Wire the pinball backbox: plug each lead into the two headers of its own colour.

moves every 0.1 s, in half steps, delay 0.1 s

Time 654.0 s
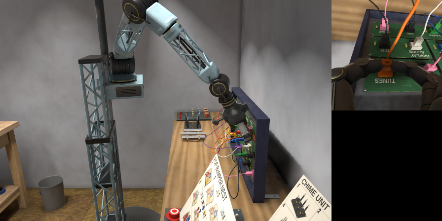C516 R586618526545589503502495600014t500480658i530624658m500517660r470620660e477473538

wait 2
R503500501
R505500502
R509500501
R508500499
R508500499
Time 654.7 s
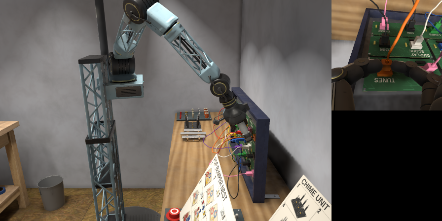C516 R587618526545589503502495600014t500480657i530624658m500517660r470620660e477473538

R509500501
hold
R500500500
hold
hold
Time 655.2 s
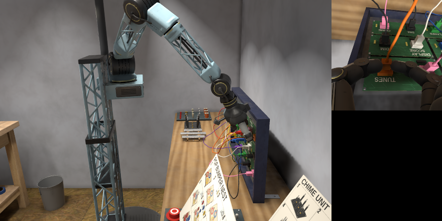C516 R588618526545589503502495600014t500480657i530624658m500517660r470620660e477473538

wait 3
Rt500500501i500501499m500498500r500504497
Rt500509496i500499501m500486493r500501500
Rt500517490i500495504m500473483r500496503
Rt500524484i500492507m500464473r500492506
Ri500491507r500492506
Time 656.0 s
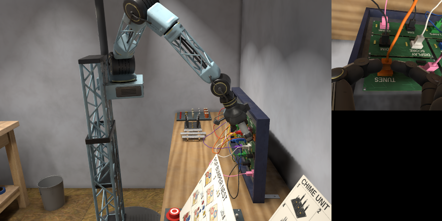C516 R588618526545589503502495600013t500480658i530621660m500517660r470620661e477473538

Ri500492506m500465474r500492506
Ri500492506r500492505
Ri500492505r500492505
Ri500492505r500492505
Rt500524484i500495503r500492505
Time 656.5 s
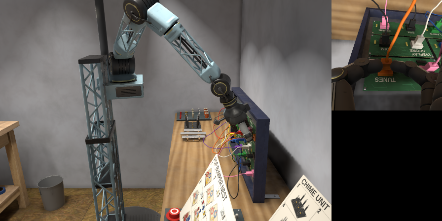C516 R588618526545589503502495600013t500481658i530609669m500516660r470609668e477473538

Ri500494504r500492505
R503502501i500503497r500504498
Ri500516488r500518487
Ri500517487r500520484
Ri500515488r500517485
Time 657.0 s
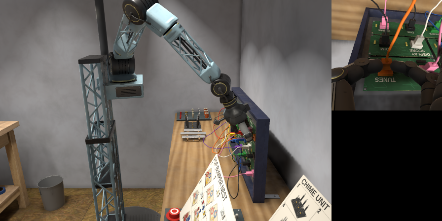C516 R588618526545589504502495600013t500481658i530615665m500517660r470618663e477474538

Rr500507493
Ri500504496
Rr500504496
Rr500503497
hold
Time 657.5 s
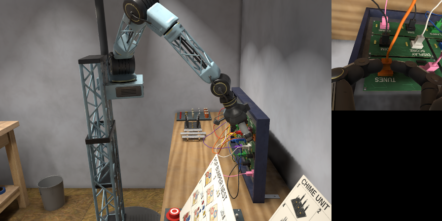C516 R588618526545589503502495600013t500481658i530626656m500517660r470625656e477473538

hold
R505502502
R509502501
R511502500
R513502501
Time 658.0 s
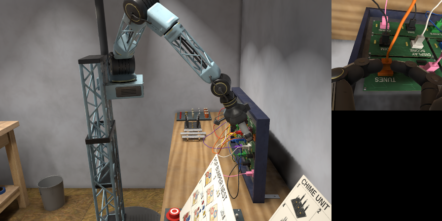C516 R588618526545589503502495600013t500481658i530626655m500517660r470626656e478474538

hold
hold
R509502501
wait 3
R512502502
R515502500
R520502500
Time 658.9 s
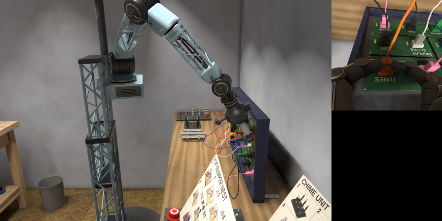C516 R589618526545589503502495600013t500481658i530626655m500517660r470626656e478474538

R522502500
R518502501
R522504500
hold
hold
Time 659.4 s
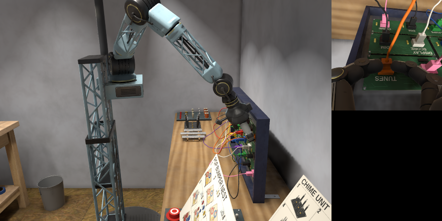C516 R590618526545589503503495600013t500481657i530626655m500517660r470626656e479475538

R511502500t500518489m500471482r500502498
R503502501500500500500t500507497m500489495r500501499
R501502502t500499500m500499500r500501500
Rm500501500
R498500501
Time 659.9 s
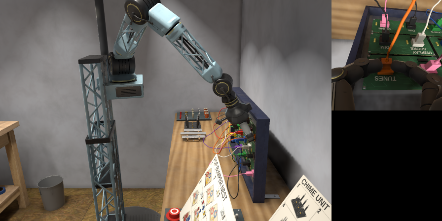C516 R590618526545589503503495600015t500479658i530626655m500518660r470625656e479474539

R492496501t500499500
R477488501t500497500m500502500
R460478502t500493500m500507500
R443466498t500493500i500499501r500499501
R435456501t500496500
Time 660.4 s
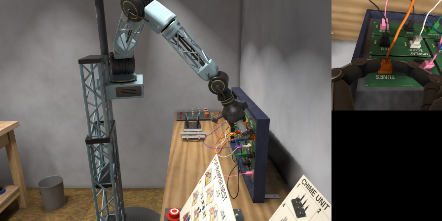C516 R582614526545589503503495600026t500474658i530626655m500523660r470626656e472469539

R429446497
R429440495i500499501
R430440488499506503500
R436444482499512503500
R445454473498520505500
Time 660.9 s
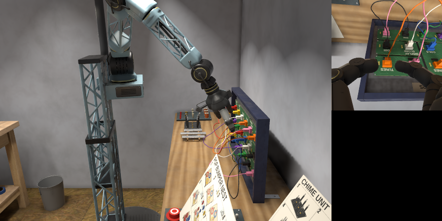C516 R565600524545590500507496600030t500473658i530625657m500525660r470625657e455456545

R451462462497528508500
R457468455497534508500
R459468454497538508500
R460470452495538509500
R463470455496538510500
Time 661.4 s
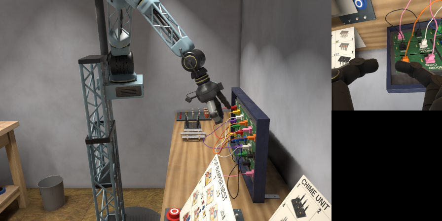C516 R553591512537592486536500593030t500473658i530625657m500525660r470625657e457443559

R464472456498534510500
R468476461498530510500
R478484473499522507500
R489488485497514503500
R495496493499506503500
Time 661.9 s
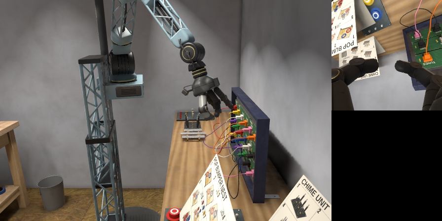C516 R546586504528593477556504583030t500473658i530625657m500525660r470625657e462438568

hold
R500500500
hold
hold
Rt500493508i500495504m500507507r500495504
Rt500475518i500485512m500527517r500484512
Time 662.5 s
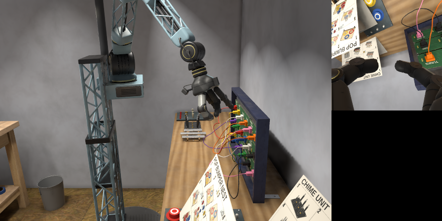C516 R545585504527594477556504583032t500472659i530624657m500527662r470624657e463438569

Rt500454521i500474518m500550519r500474518
Rt500444511i500471517m500555510r500471517
Rt500461503m500539501
Rt500474496m500519497
Ri500496502
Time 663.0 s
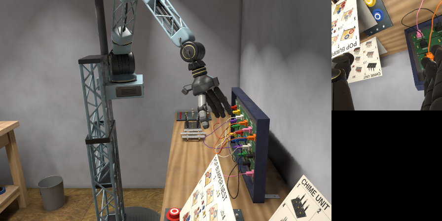C516 R545585504527594477556504583152t500413678i530592677m500588679r470592678e463438569

Rt500494498
Rt500500499i500497501m500499500r500498500
R501502491500504500500t500505500i500494500m500495500r500494500
R500504478499510503500t500508500i500491500m500492500r500491500
R498506455500522504500t500510500i500490500m500490500r500490500
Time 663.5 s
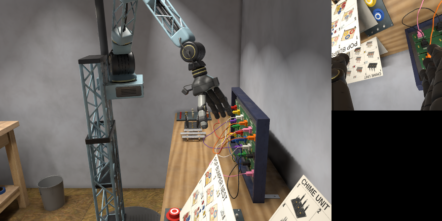C516 R545586502526594476559505581148t500413676i530585678m500585679r470585678e464438569

R497510432499534509500t500510500i500490500m500490500r500490500
R494514409500544511500t500509500i500489500m500489500r500490500
R496514398501550513500t500507500i500489500m500489500r500489500
R494514394501552513500t500506499i500489499m500490499r500489499
R494514394501552513500t500506499i500489500m500489500r500489500
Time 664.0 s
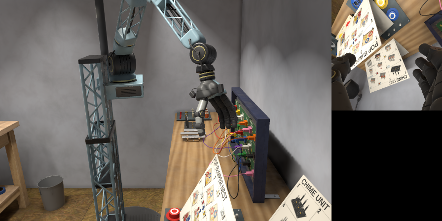C516 R543589480508595471584510554120t500425677i530568678m500568678r470568678e479447564

R494514392504552514500t500507499i500489500m500489500r500489500
R494516392505552513500t500508499i500489500m500489500r500489500
R494516394505550511500t500509500i500489500m500489500r500488500
R493516396504550509500t500509500i500489500m500488500r500488500
R496516402504544509500t500510500i500488500m500488500r500488500
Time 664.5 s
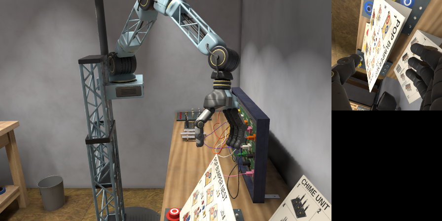C516 R541592453486597478598517513093t500436676i530552678m500552678r470552678e493468551

R496520408505536507500t500510500i500488500m500488500r500488500
R495526422502524506500t500511500i500488500m500488500r500488500
R494532435501514502500t500510500i500488500m500488500r500488500
R496534443t500510500i500488500m500488500r500488500
R496534445t500511500i500495500m500495500r500495500
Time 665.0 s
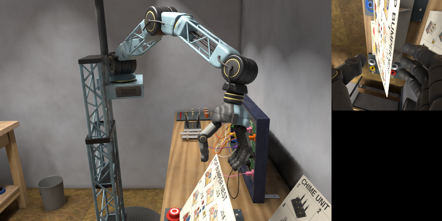C516 R539599434478596485598521494061t500450676i530534678m500534678r470534678e497493537

R497532451t500512500i500495500m500495500r500495500
R497528458t500512500i500497500m500497500r500497500
R498520468t500512500
R500512480t500503500i500498500m500498500r500498500
R501504493t500514496i500491498m500492498r500492498
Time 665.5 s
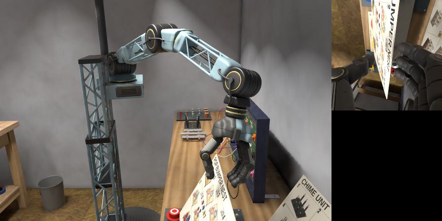C516 R538605424479596485598521494041t500464676i530529678m500529678r470529678e497508532

Rt500502500i500499500m500499500r500499500
R500500500
Rt500500501i500504501
Rm500502500
R503508501r500501500
R504518500m500501500
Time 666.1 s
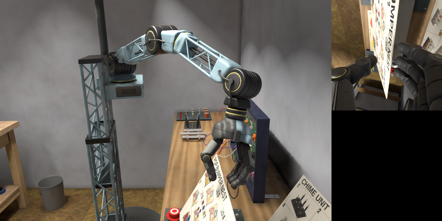C516 R538605424479596484598521494036t500469676i530528678m500528678r470527678e497508532

R506532500
R506540498498500501500
R499544498
R493536499
R489526500
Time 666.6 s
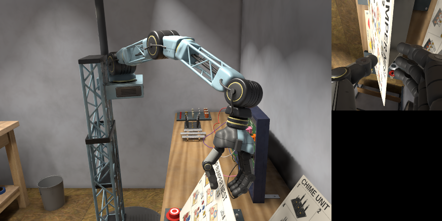C516 R539614423478596483598521494036t500469676i530528678m500528678r470528678e498514531

R490520502
hold
R498504501
hold
hold
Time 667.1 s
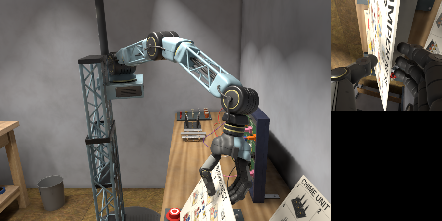C516 R537617424478596483598521494036t500469676i530528678m500528678r470528678e498514530

Rt500502500i500497500m500497500r500497500
Rt500504500i500495500m500495500r500496500
Ri500495500r500496500
Rt500504500i500495500m500495500r500496500
Rt500504500i500495500m500495500r500496500
Rt500504500i500495500m500495500r500496500
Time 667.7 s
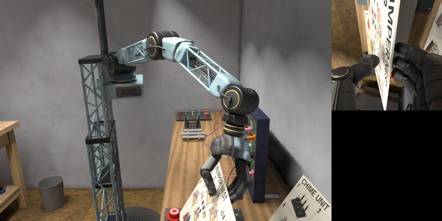C516 R537617424478596483598521494025t500474675i530522678m500522678r470523678e498514530

Rt500504500i500495500m500495500r500496500
Rt500504500i500495500m500495500r500496500
Rt500504500i500495500m500495500r500496500
Rt500504500i500495500m500495500r500496500
Rt500504500i500495500m500495500r500496500
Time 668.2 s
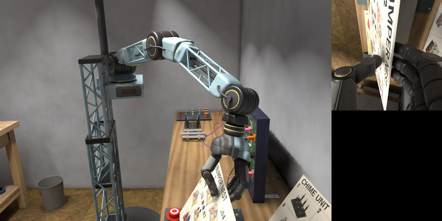C516 R537617424478596483598521494012t500479675i530515678m500515678r470517678e498514530

Rt500504500i500495500m500495500r500496500
Rt500504500i500495500m500495500r500495500
Rt500504500i500495500m500495500r500495500
Rt500499500m500496500r500495500
Rr500495500
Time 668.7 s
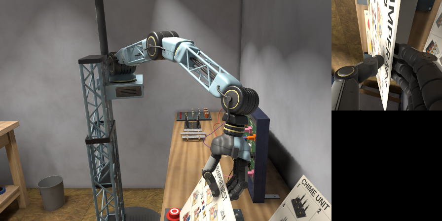C516 R537617424478596483598521494002t500483676i530508678m500508678r470511678e498514530

Rt500504499i500498499m500498499r500499499
Rt500515494i500493496m500493496r500495497
Rt500525489i500488494m500488494r500490495
Rt500526487i500487494m500486494r500487494
Ri500487494m500486493r500487494
R498498501m500485493r500486494
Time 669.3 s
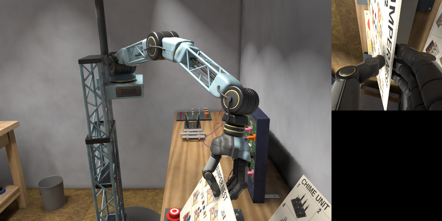C516 R537618424478596483598521494000t500486675i530505677m500507678r470509677e498514530

R494496500
R486490502
R471484504
R458478503
R449474502
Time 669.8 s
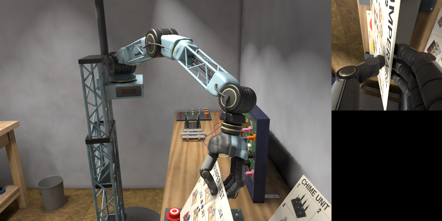C516 R533615424478596483598521494000t500486675i530505677m500507677r470508677e495507531

R447472503
R445470504
R443470504
R443472504i500486494r500489495
R450468504
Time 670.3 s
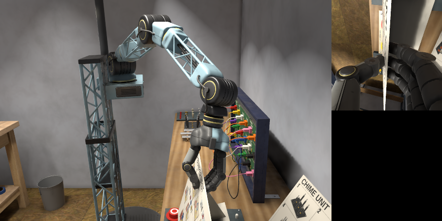C516 R519609425479596483598521494000t500486675i530505677m500506677r470507677e488494532

R460458504
R474448511
R483448522
R487456542e485440526
R487472566
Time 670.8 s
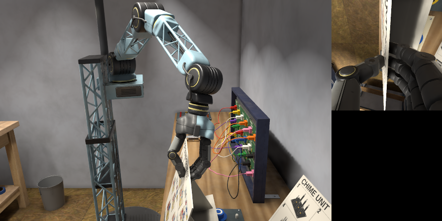C516 R511599428479596483598520494000t500486675i530505677m500506677r470507677e483481536

R482486586
R478492596
R478494598
R479496600
R479498600
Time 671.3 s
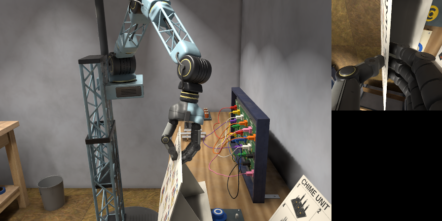C516 R506597450479596483598520494000t500486675i530505677m500506677r470507677e481462549

R477498599
R479498600
R481498599
R488498601
R493500601
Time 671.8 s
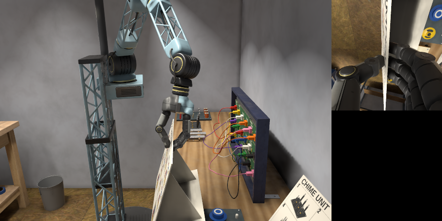C516 R501597475479596483598520494000t500486675i530505677m500506677r470507677e480448563

R501500600
R505502600
R510502600
R510502600e504472546
R510502600
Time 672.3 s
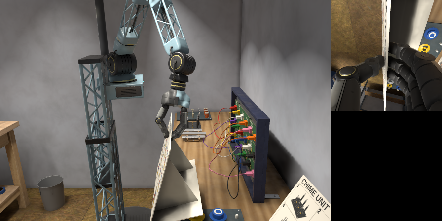C516 R501597500479596483598520494000t500486675i530505677m500506677r470507677e482439577

R510502600
R510504602
R510502600503500501500
R508502601
R509502598
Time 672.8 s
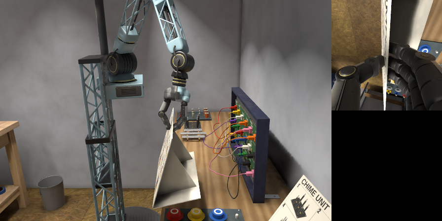C516 R503598526479596483598520494000t500486675i530505677m500506677r470507677e484433590

R510502600
R510502600
R510502600t500525487i500486493m500487494r500490496
R510502600
R510504600
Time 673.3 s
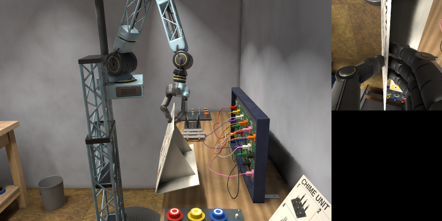C516 R505599551479596483598520494000t500486675i530505677m500506677r470507677e485429604

R509504598
R508508592503502501500
R510514585
R510518576
R508522570e524508520
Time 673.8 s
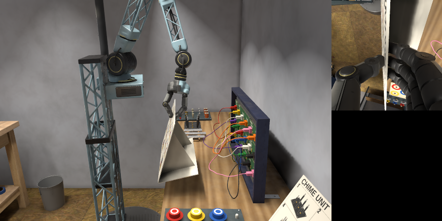C516 R507602575479596484598521493000t500486675i530505677m500506677r470508677e489428614

R508524566e527510519
R510526565e532514524
R513526566e533514527
R511526567500500500500e534516529
R509524563e532516530
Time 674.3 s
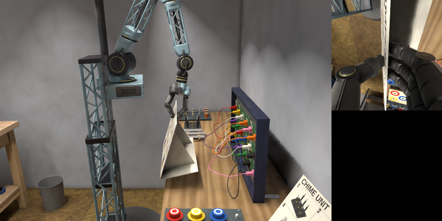C516 R510608592478596484598521494000t500486675i530505677m500506677r470508677e497431621

R507522558e528514530
R507518547
R504512531
R504504516
hold
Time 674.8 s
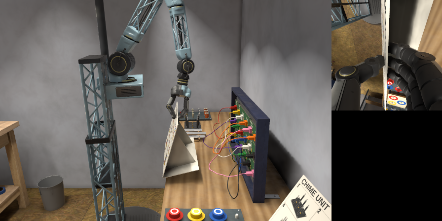C516 R511613603479596484598521494000t500486675i530505677m500506677r470508677e502434627

hold
hold
R504500500
R508504499
R521508498501502502500
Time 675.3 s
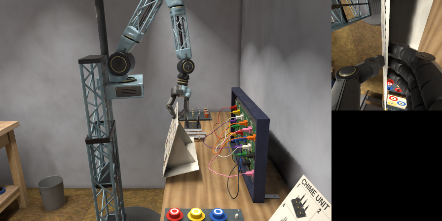C516 R512613604479596484598521494000t500486675i530505677m500506677r470508677e503434627

R531514496501504502500
R539518494500504500500
R543520493500504500500
R540522496
R533522497
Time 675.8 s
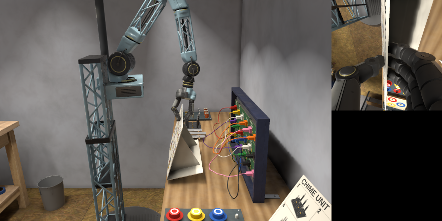C516 R520618602477596485597521491000t500486675i530505677m500506677r470508677e511440624

R530520498
R530518498
R533516497
R536514498
R540512498
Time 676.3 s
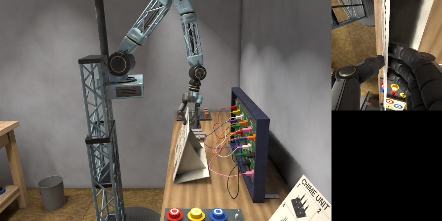C516 R528623602477596485597521491000t500486675i530505677m500506677r470508677e517445624

R542512497
R542512497501500497500
R540512496
R538510497
R536512498
